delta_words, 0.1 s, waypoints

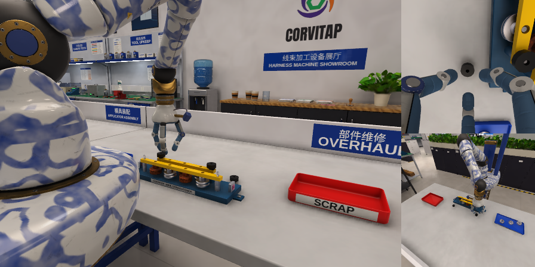R -113 227 771, 1 100 1, -90 1 -43, 35, tips 0 -25 146, 22 13 147, -22 13 147. Base. Camera 1111, 0 22 98, 100 0 0

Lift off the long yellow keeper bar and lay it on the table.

R right 6 up 27 near 19 cw 28 close 1t500500500i500500500m500500500 B500501500
